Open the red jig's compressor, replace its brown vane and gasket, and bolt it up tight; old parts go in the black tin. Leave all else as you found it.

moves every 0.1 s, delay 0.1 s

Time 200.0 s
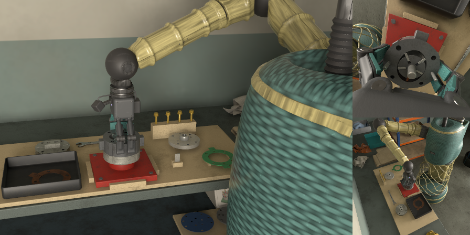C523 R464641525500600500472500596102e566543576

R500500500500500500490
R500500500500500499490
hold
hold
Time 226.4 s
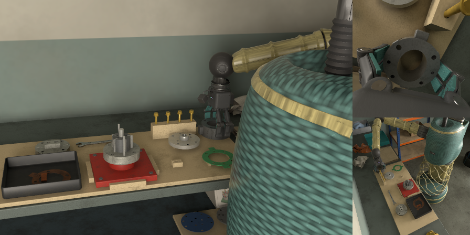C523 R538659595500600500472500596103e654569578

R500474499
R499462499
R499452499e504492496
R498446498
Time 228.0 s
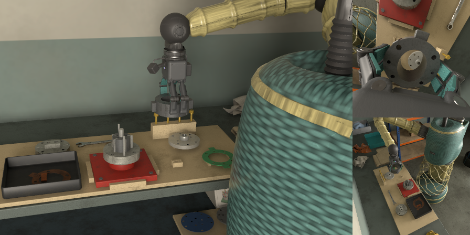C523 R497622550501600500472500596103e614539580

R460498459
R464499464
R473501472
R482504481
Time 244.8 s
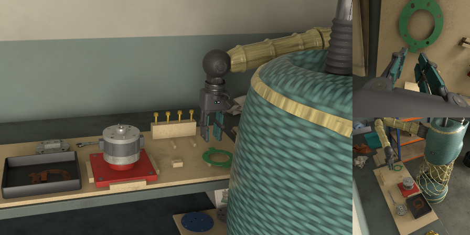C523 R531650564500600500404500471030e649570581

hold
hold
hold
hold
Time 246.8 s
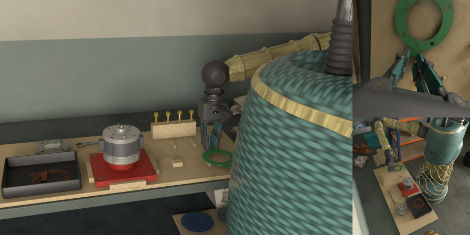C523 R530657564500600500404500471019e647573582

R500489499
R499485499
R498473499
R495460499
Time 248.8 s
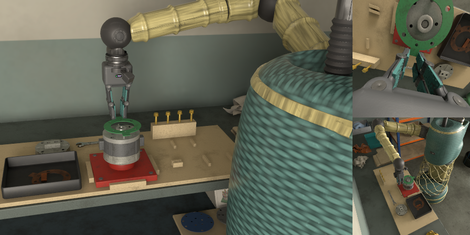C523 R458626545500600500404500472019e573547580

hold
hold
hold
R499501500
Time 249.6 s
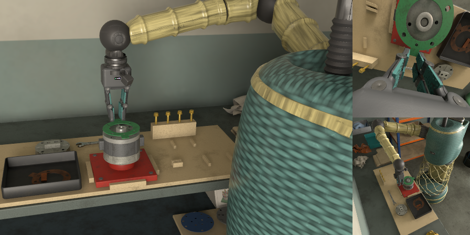C523 R457627545500600500404500471019e572548580

R500504499
R500505500
R500500500
hold
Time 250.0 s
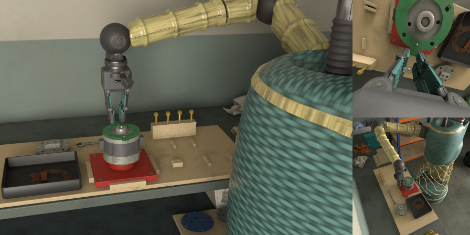C523 R457629545500600500404500471019e571549580

hold
hold
hold
hold
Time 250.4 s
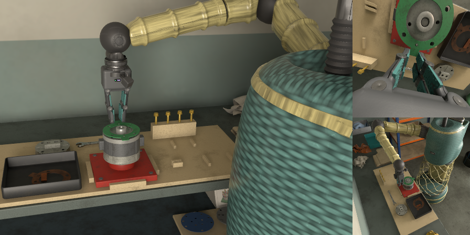C523 R457628545500600500404500471019e572548580

hold
hold
hold
R499500500
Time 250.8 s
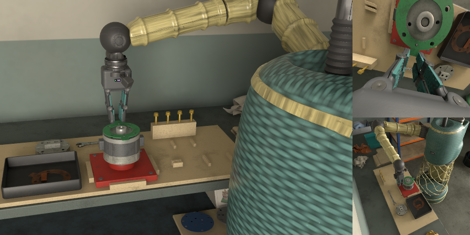C523 R457628545500600500404500471019e572548580

hold
hold
R500501499
hold
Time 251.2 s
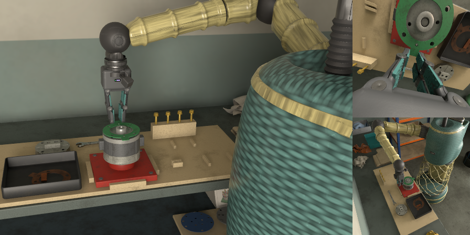C523 R457628545500600500404500471019e571548580

hold
R500500500
R501500501
R500500501
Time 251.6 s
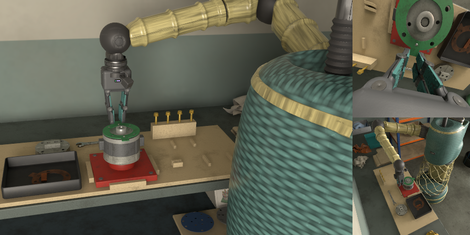C523 R457629545500600500404500471019e571548580

hold
R499501500
hold
hold
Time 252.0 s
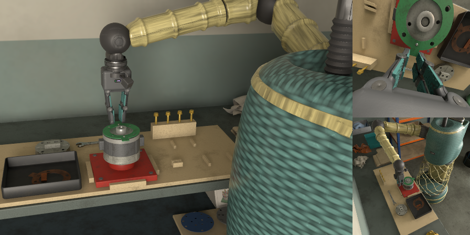C523 R457629545500600500404500471019e571549580

hold
R500500500501500500512
hold
hold
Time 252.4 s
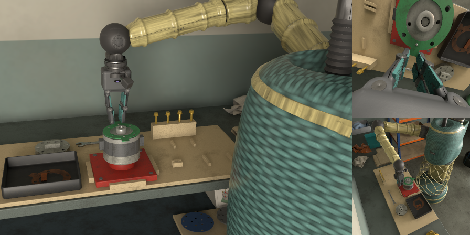C523 R457629545500600500404500471019e571549580

hold
hold
hold
hold
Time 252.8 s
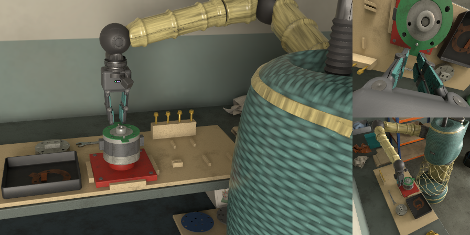C523 R457629545500600500404500471030e571549580

hold
R500495499
R500486499
R491482501500500500505
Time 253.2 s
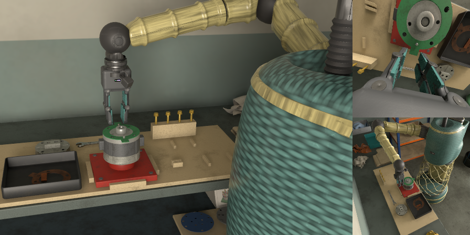C523 R457628545500600500404500471031e571548580

R474485503
R457492505500500500512
R446497505
R442501506500500500508
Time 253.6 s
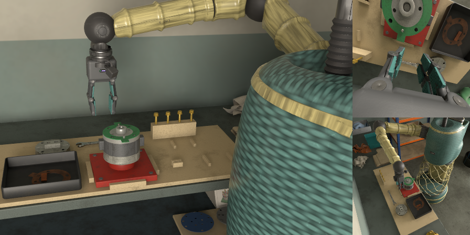C523 R444622546500600500404500471043e563546577

R441505506
R443514506501500501507
R447525506
R456534506
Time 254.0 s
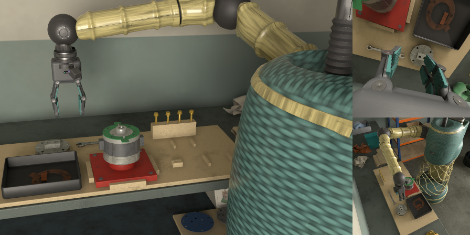C523 R419626548501600500404501471058e540551568

R469541504
R482541502
R492534501
R498522501
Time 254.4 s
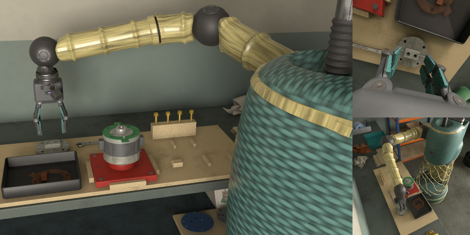C523 R407643549500600500404500471058e526563562

R500510500
hold
hold
hold
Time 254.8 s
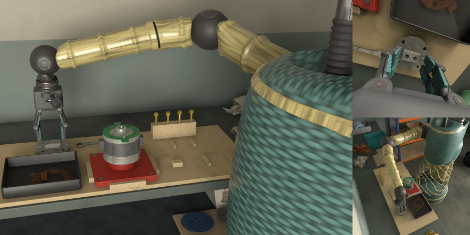C523 R406647549500600500404500471058e525566563

R500506500
R500512501
R500514501
R500511500
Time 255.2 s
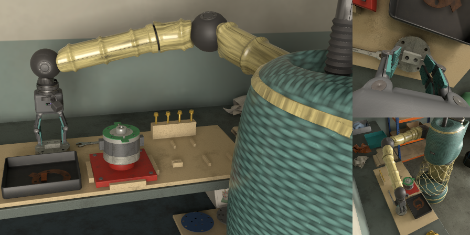C523 R406651549500600500404500471058e525567563

R500506499500500500500
hold
hold
R500499500500500500460
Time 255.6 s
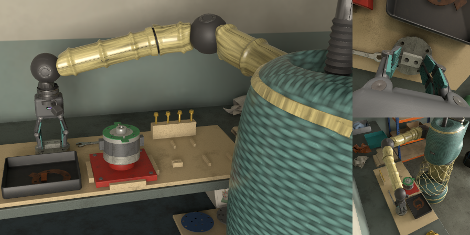C523 R406653549500600500404500471058e524569563

R500499500500500500460
R500500500500500500460
R500500500500500500490
R500500500500500500490
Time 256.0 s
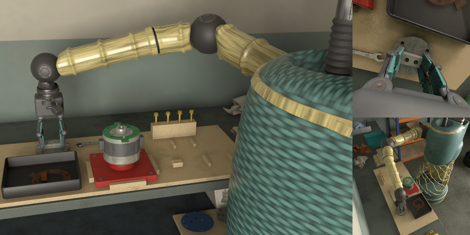C523 R407653549500600500404500471046e524569563

R500500500500500500490
hold
hold
hold
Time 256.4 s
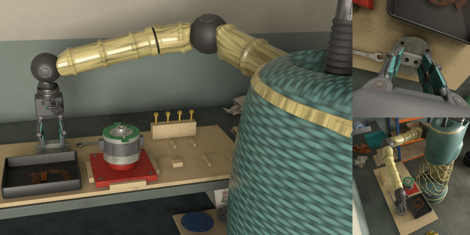C523 R407653549500600500404500471046e524569563

hold
hold
R500494499
R500487499
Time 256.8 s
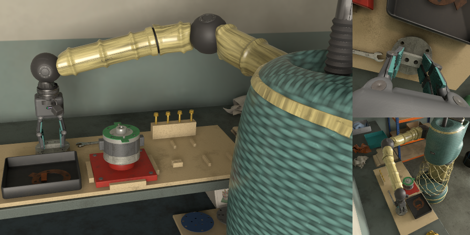C523 R407653549500600500404500471046e524569563

R500476500
R500465500
R504453499
R509446497
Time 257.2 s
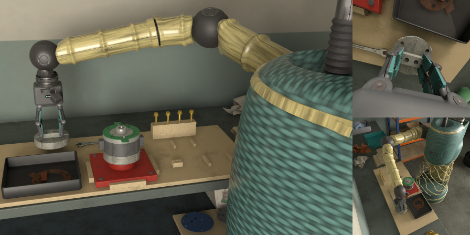C523 R407642549500600500404500471046e525564563

R521444495
R534450492
R546462490
R554474488
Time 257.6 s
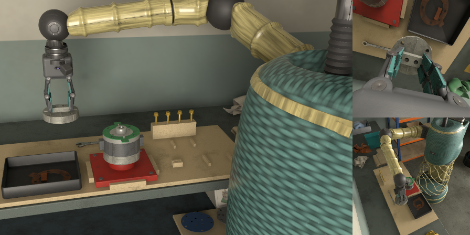C523 R418620547499600501404500471046e535551565

R559486486
R561494486
R558498487499501499500
R552499488
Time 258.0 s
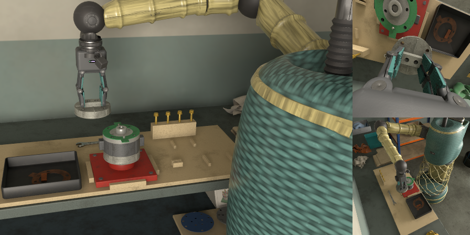C523 R443615542499600501404499471046e557543574

R539503491
R526506494
R513505497
hold
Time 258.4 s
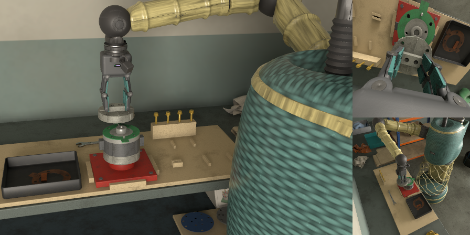C523 R459617540500600500404500472046e572542578

hold
hold
R502498491
R505498481
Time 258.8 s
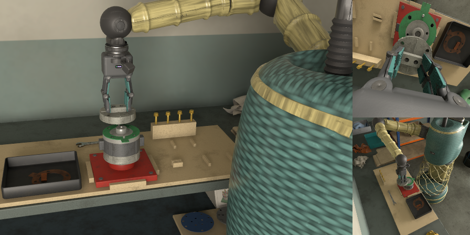C523 R459617539500600500404500472046e573543578

R507498474
R507499473
R506501477
R504502484
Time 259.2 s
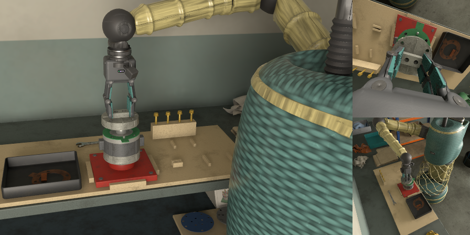C523 R462617529500600500404500472046e572540577

R502500491
hold
hold
R500499500500499500500
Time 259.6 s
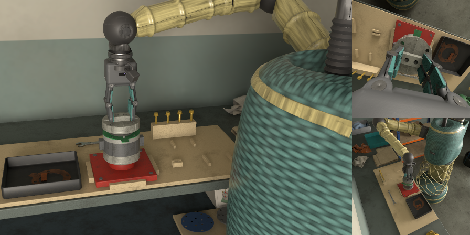C523 R463618526500600500404500472046e571540577

hold
hold
hold
R500500499
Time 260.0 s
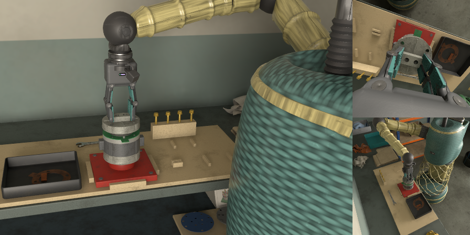C523 R463618526500600500404500471046e571540577

R500503499
R500504500
R500503500
R500503499
